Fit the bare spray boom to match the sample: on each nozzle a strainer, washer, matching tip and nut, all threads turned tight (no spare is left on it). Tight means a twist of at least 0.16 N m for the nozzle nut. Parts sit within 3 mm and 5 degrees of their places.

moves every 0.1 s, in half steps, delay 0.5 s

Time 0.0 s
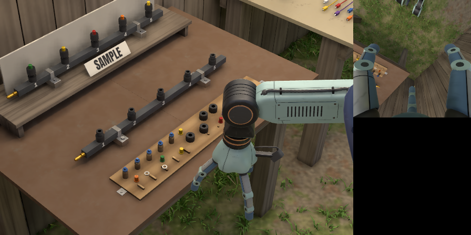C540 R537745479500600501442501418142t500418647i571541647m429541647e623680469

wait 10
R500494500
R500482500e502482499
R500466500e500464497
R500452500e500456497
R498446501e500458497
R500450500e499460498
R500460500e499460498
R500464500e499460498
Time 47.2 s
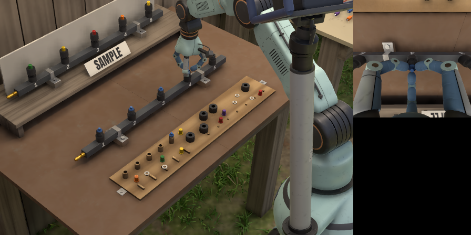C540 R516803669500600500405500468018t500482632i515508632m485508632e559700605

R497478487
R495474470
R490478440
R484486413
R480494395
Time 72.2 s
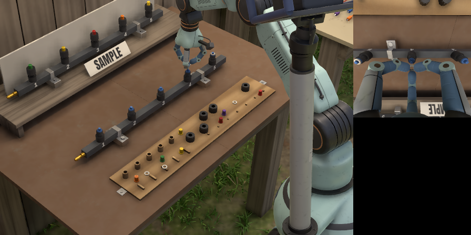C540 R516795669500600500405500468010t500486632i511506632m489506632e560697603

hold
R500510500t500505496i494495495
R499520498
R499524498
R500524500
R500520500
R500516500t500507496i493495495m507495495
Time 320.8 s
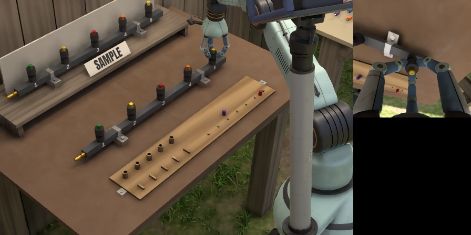C540 R539801695500600500581500559023t500480645i517510646m483510646e569710619

R500498500500614500500
R500498500500606500500
R500498500500566500500
R500498500500524500500
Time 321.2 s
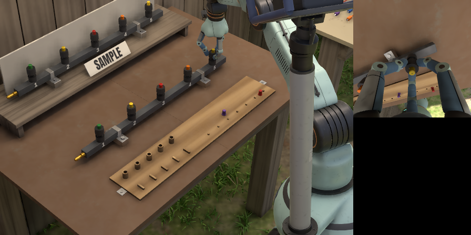C540 R539801695500600500595500470023t500480645i517510646m483510646e569710619

hold
hold
hold
hold
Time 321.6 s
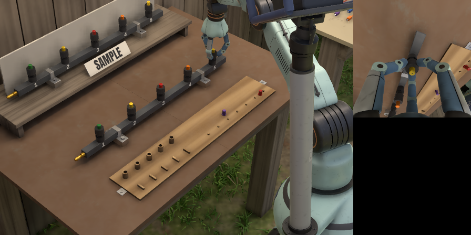C540 R539801695500600500556500417023t500480645i517510646m483510646e569710619

hold
R500496500
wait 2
R500496500500498500500t500510496i486493493m513491493
R500496500500494500500t500499500i499500500m501500500
R500498500500492500500t500498500i502501500m498501500
R500498500500484500500t500496500i503502500m497502500
R500500500500452500500
R500500500500418500500
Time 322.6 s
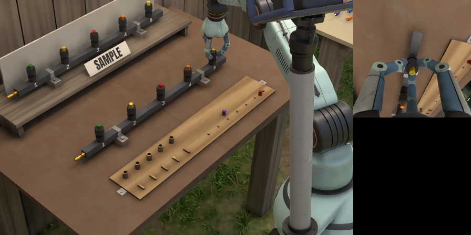C540 R539801695500600500552500415023t500480645i517510646m482509646e569710619

R502500499500400500500i502501500m499501500
R502500499500398500500m499501500
R500500500500396500500t500499500i502501500
R500502500500398500500
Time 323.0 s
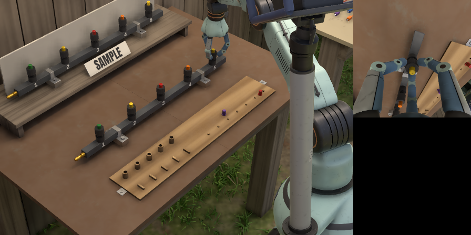C540 R539800695500600500562500421030t500477646i519512646m479511647e569710619

R500502500500396500500t500499501
R500500500501396502500
R500500500501396502500
R500500500500398500500
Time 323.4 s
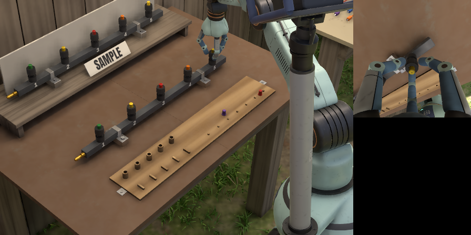C540 R539800695500600500596500473033t500476646i521513646m478512647e569710619

R500500500500396500500
R500500500500398500500
R500500500500396500500
R500500500500398500500
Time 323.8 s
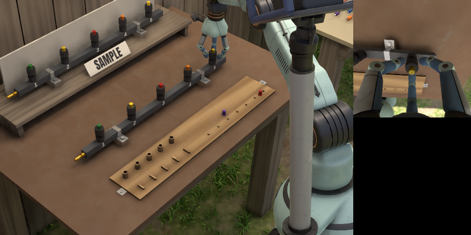C540 R539801695500600500583500556035t500475647i522513646m478513647e569710619

R500500500500396500500
R500500500500398500500
R500500500500398500500
R500500500501398502500
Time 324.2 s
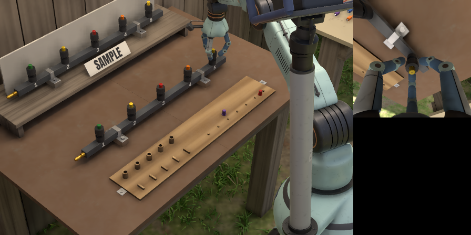C540 R539801695500600500521500598035t500475647i522513646m478513647e569710619

R500500500501396502500
R500500500500398500500
R500500500502396499500
R500500500502404499500
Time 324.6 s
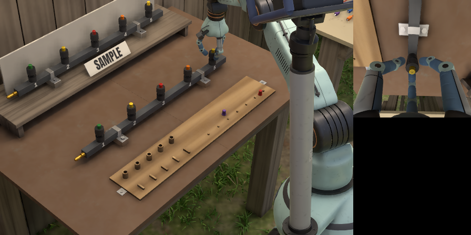C540 R539801695500600500455500589035t500475647i522513646m478513647e569710619

R499498498500440500500
hold
hold
R500500500500500500500
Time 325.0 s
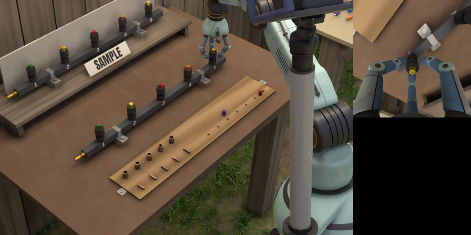C540 R539801695500600500403500523035t500475647i522513646m478513647e569710619

hold
hold
hold
hold
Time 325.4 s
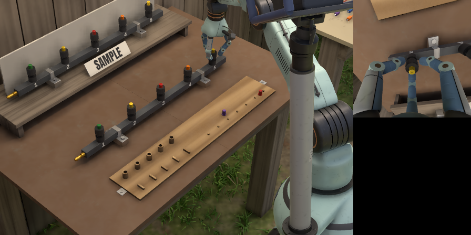C540 R539800695500600500401500487035t500475647i522513646m478513647e569710619

R500502500
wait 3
R500500500500502500500t500506500i496497500m505497500
R500500500500504500500
R500500500500506500500t500506500
R500500500500508500500t500501499i496498500m501500499
R500500500500508500500t500503499i499499500m503498499
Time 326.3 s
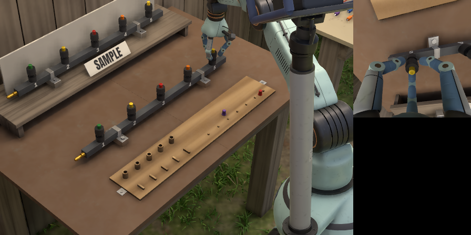C540 R539801695500600500401500487035t500475647i522513646m478513647e569710619

R500502500500516500500t500510496i489494495m513492494
R500502500500550500500t500518492i480489489m522487488
R500500500500584500500i481490489m520487489
R500500500500598500500m518487489
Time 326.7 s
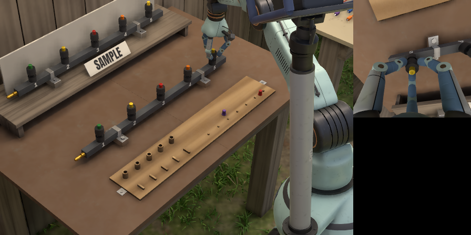C540 R539801695500600500400500491027t500479647i519511647m481511647e569710619

R500500500500600500500t500516492i480490488m519486488
R500500500500604500500t500518491i477489487m521485486
R500500500498604501500t500520489i475488484m523483484
R500498500498604501500t500521489i474487484m524483483
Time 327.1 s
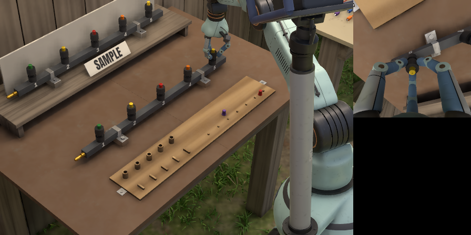C540 R539801695500600500404500527024t500481646i518509646m483511646e569710619

R500498500500602500500
R500498500500604500500
R500498500500604500500
R500498500500602500500
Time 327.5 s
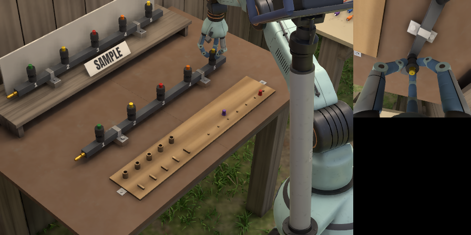C540 R539801695500600500449500586023t500481646i518509646m484511646e569710619

R500498500500602500500t500515493i479493489m516485490
R498498501498602501500t500517492i476494488m516482489
R498498501498604501500t500519490i472495485m516479486
R500498503500604500500t500521489i469495483m518476484
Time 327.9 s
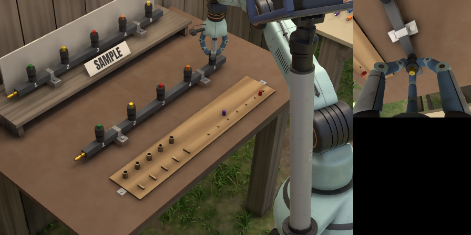C540 R539801695500600500523500597023t500481646i518509646m484511646e569710618

R501498502500596500500i469497484m517473484
R503498497500562500500i471501485m515470483
R503498497500524500500t501521489i471506487m512466484
Rt501521489i472509488m511464483
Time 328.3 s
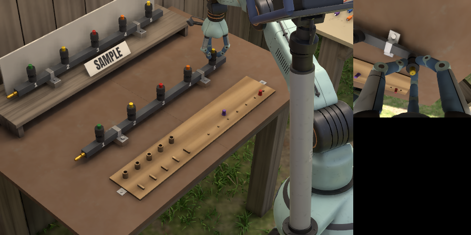C540 R539801695500600500584500555023t500481646i520504646m488515646e569710619

Rt501521489i473511488m511463483
Rt501516492i479507491m510471488
Rt500506498i494500498m505490497
Rt500499500i501500500m499501500
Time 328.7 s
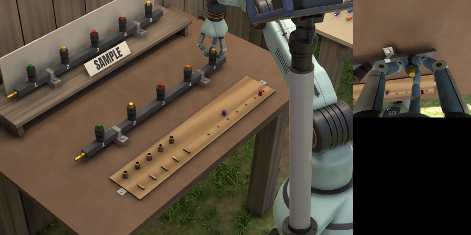C540 R539801696500600500599500513021t500482646i516498644m491519645e569710619

Rt500497500i502502500m497501500
Rt500495499i503504500m494502500
Rt500486499i511514501m485504500
Rt500487500i513516502m483499502
Rt500492501i510518502m487497502
Ri502509501m493495501
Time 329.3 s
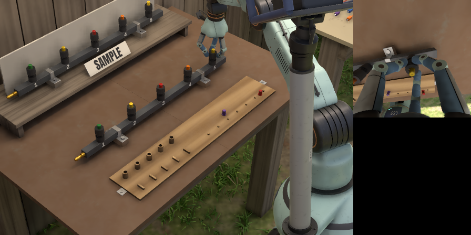C540 R539801696500600500599500511026t500479647i520497644m490521645e569710619

hold
R500498500t500501500m499498500
R500492500i498499500
R500484500
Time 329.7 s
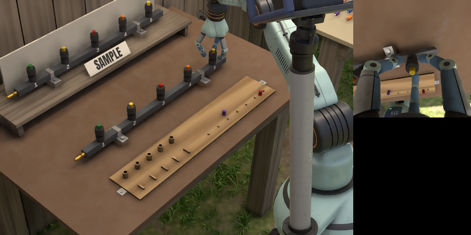C540 R539801695500600500599500511050t500466646i531513646m474520646e569710619

R500472500
R500460500
R503448495500496500500
R508438488500488500500
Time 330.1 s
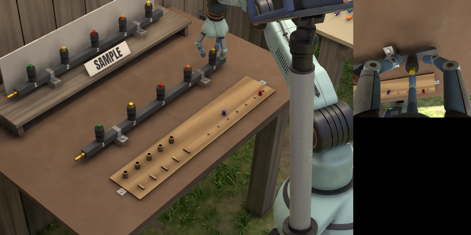C540 R539800695500600500599500511050t500467647i529517646m472517647e569710618

R517434471499478498500
R527436455499472498500
R538448434500468500500
R548462421500468500500
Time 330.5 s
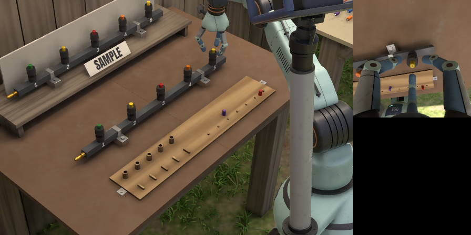C540 R539794695500600500599500512049t500467647i528516646m472517647e570708617

R552470414500468500500
R551474413499468498500
R548478415499468498500
R546480422499468498500
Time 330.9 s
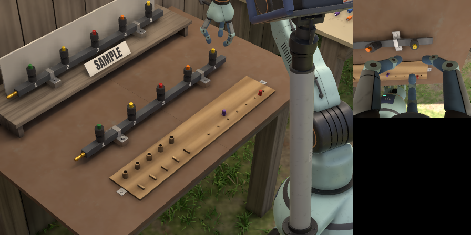C540 R545779686500600500595500532049t500467647i528516646m472517647e574692607

R538482434499468498500
R530486450497468500500
R522490465497466500500
R513494478499470498500
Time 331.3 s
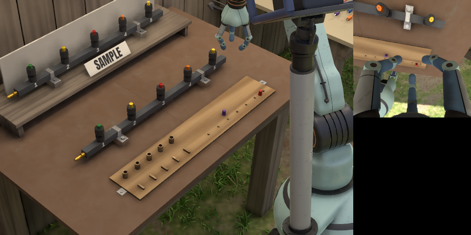C540 R555773667500600501584500554049t500467647i528516646m472517647e581676590

R505498490500482500500
R502500499500494500500
hold
hold
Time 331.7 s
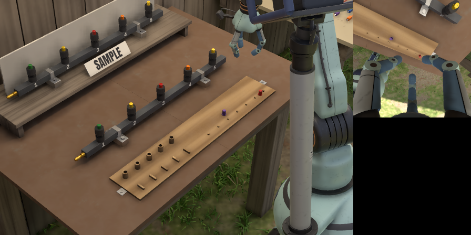C540 R562770655500600500569500573049t500467647i528516646m472517647e585670580

hold
hold
hold
hold
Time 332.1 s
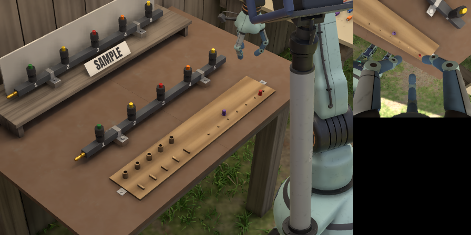C540 R563770654500600500562500578049t500467647i528516646m472517647e585669579

hold
hold
hold
hold
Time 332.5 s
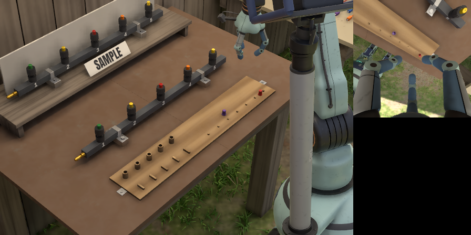C540 R563770654500600500562500578049t500467647i528516646m472517647e585669579

hold
hold
hold
hold
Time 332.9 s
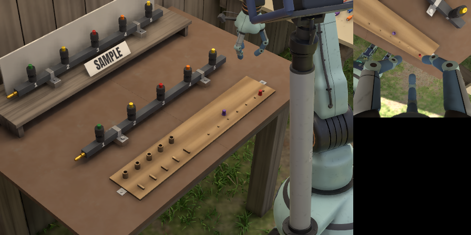C540 R563770654500600500563500578049t500467647i528516646m472517647e585669579

done
